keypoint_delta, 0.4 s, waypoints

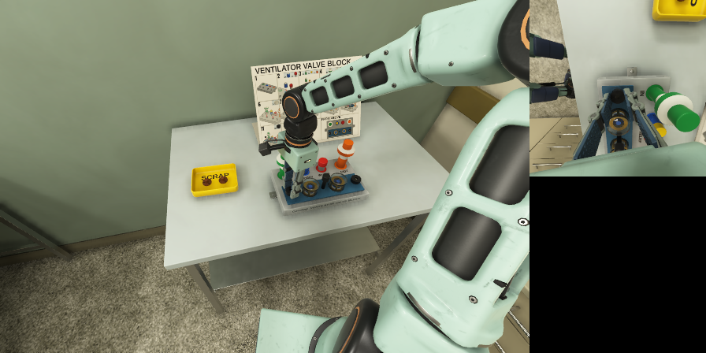R 79 533 426, 0 100 0, -44 0 90, 28. Base. Camera 610, 0 75 66, 100 0 0

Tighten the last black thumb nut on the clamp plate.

R500500500461500511539500490 B500500500
